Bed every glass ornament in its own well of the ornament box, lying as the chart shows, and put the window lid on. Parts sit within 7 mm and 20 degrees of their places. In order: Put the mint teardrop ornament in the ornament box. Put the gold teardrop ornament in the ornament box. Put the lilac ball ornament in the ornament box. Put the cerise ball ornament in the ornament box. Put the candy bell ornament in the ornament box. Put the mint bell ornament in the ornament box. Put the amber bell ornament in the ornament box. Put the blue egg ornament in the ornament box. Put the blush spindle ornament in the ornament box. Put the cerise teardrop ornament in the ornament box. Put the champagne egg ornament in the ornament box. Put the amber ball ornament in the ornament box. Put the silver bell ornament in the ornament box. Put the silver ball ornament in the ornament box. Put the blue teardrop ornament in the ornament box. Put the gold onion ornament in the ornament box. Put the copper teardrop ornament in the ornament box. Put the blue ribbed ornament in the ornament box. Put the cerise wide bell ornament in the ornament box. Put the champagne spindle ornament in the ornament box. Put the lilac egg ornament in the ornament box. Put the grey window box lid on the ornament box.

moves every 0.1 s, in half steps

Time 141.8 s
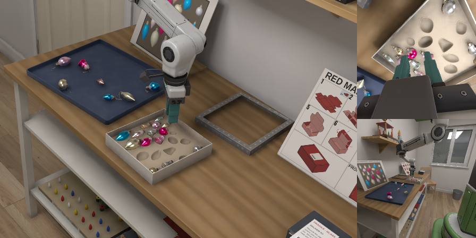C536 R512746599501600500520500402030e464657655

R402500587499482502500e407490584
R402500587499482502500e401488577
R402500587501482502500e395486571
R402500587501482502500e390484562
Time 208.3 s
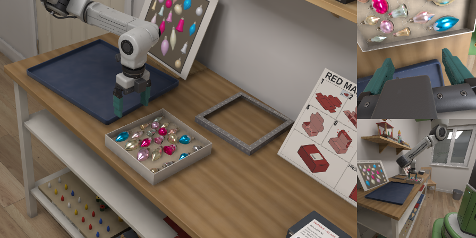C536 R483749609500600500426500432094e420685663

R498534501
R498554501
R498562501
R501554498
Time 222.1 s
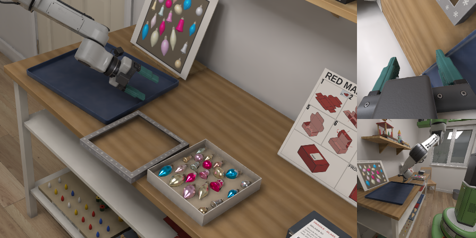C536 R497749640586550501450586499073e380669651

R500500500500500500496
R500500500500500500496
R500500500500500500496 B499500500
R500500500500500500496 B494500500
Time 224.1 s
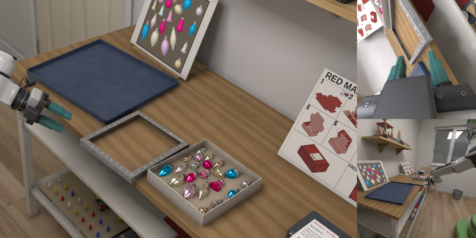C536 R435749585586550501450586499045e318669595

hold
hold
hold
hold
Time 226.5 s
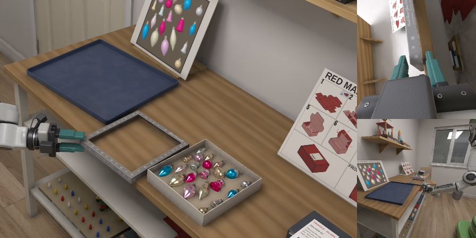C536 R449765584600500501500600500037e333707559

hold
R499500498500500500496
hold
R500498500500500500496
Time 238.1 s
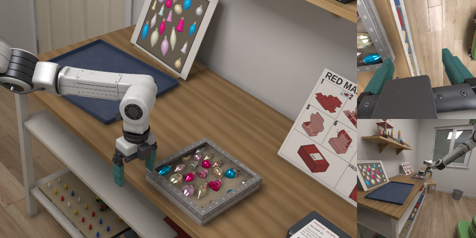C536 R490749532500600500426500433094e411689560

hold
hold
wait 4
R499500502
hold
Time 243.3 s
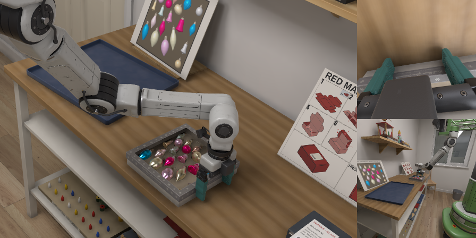C536 R545764540501600500426500433094e463700556

R468498536
R468498536
R466500536
R466500534
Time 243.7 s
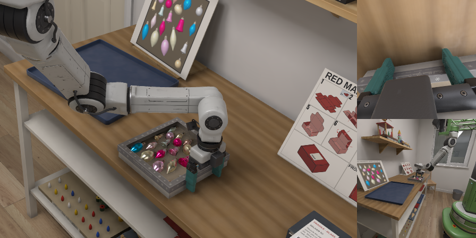C536 R538764548501600500426500433094e456702558

R466500534
R468500536
R468500534
R471500529
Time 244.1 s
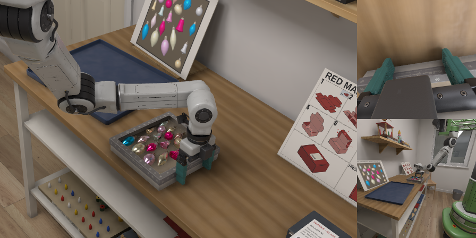C536 R531764555501600500426500433094e448704559

R476498525
R481498522
R484500517
R491500511
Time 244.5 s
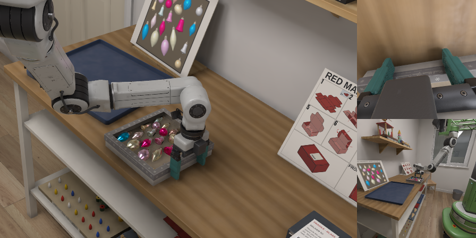C536 R527764559500600500426500433094e444704560

R495500505
R503498497
R509498489
R509500489
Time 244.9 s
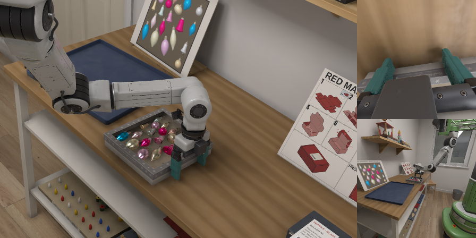C536 R528764558500600500426500433094e444704560

hold
hold
hold
R501480498
R503456495
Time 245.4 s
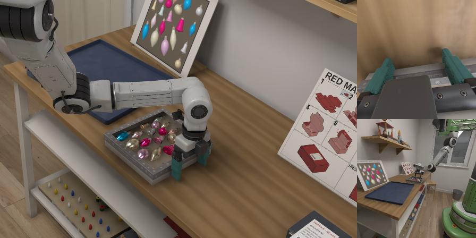C536 R529763558500600500426500433094e445704560

R506426486
R506406469
R506402446
R506410432e535476521
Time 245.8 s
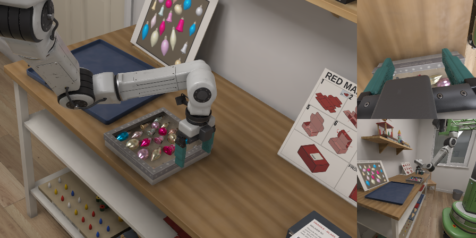C536 R530745552501600500426501433094e448702562

R506420426e544460538
R505432434e546450547
R503452451e538454539
R502470470e526464528
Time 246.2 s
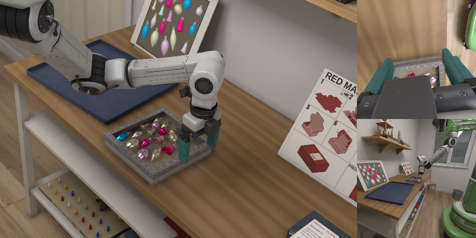C536 R531731539500600501426501433094e457693570

R502486485e514480515
R500496494
hold
hold
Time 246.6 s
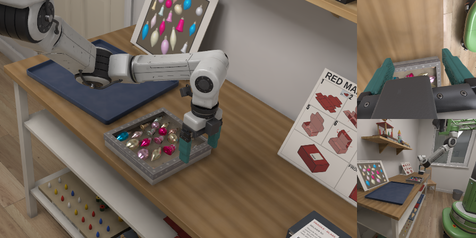C536 R531729537500600500426500433094e458690572

hold
hold
hold
hold
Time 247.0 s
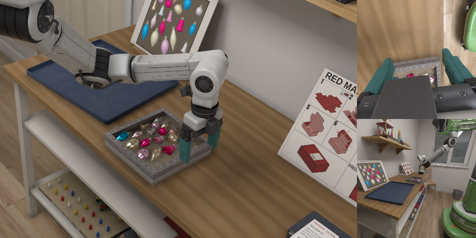C536 R531729537500600500426500433094e458690572

hold
hold
hold
hold
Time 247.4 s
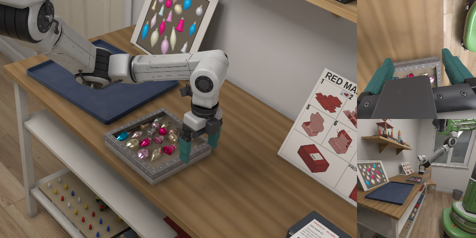C536 R531729537500600500426500433094e458690572

done
